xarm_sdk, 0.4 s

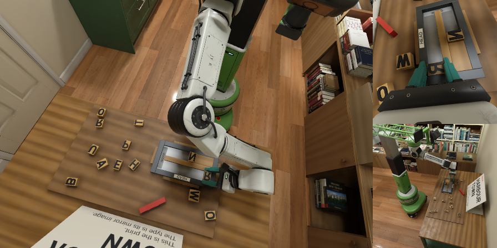R 713 221 47, 18 -68 -72, -97 -25 -1, 44. Base. Camera 862 155 794, -38 -16 -91, -49 87 6
arm.set_servo_cartesian([713.0, 221.1, 46.5, -179.4, -44.4, -75.8])
arm.set_gripper_position(398)
base.move(0.0, 0.0, 0.0)

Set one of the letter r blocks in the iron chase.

arm.set_servo_cartesian([712.6, 221.0, 52.1, -179.6, -44.2, -75.7])
arm.set_gripper_position(505)
base.move(-0.1, 0.0, 0.0)
